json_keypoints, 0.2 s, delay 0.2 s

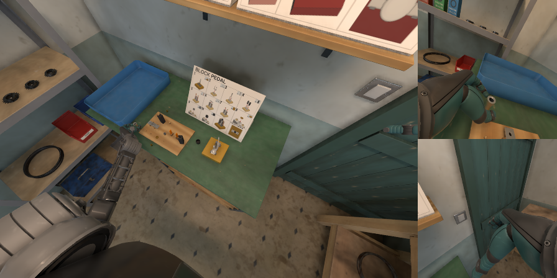R 539 -258 542, 49 29 -82, 50 -87 0, 96, tips 15 -12 123, 21 106 124, 4 106 125, -13 107 122. L 369 636 60, 77 27 -58, 34 -94 1, 21, tips 15 -21 124, 15 -72 125, 6 -43 74, -10 -40 66. Base. Head 31 64. Camera 213 32 775, 38 22 -90, 51 -86 0
{"right": {"points": [480.3, -292.7, 640.5, 510.5, -208.0, 542.2, 568.5, -308.4, 541.9], "thumb": [14.9, -12.0, 123.1], "index": [21.1, 105.7, 124.2], "middle": [3.9, 106.3, 125.3], "ring": [-12.5, 106.7, 121.6]}, "left": {"points": [277.0, 603.8, 130.1, 376.0, 616.5, 60.4, 362.0, 655.2, 59.8], "thumb": [14.9, -21.4, 124.1], "index": [15.3, -72.0, 124.8], "middle": [6.2, -43.2, 74.1], "ring": [-9.8, -40.4, 66.2]}, "base": [0.0, 0.0, 0.000], "head": [0.533, 1.115]}

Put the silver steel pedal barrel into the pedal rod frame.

{"right": {"points": [480.3, -292.7, 640.6, 510.4, -208.0, 542.2, 568.5, -308.4, 541.9]}, "left": {"points": [276.8, 603.7, 130.1, 374.2, 620.9, 60.2, 363.4, 650.7, 59.8], "thumb": [15.0, -28.8, 124.2], "index": [15.4, -67.3, 124.8], "middle": [6.1, -43.2, 74.2], "ring": [-9.8, -40.4, 66.3]}}
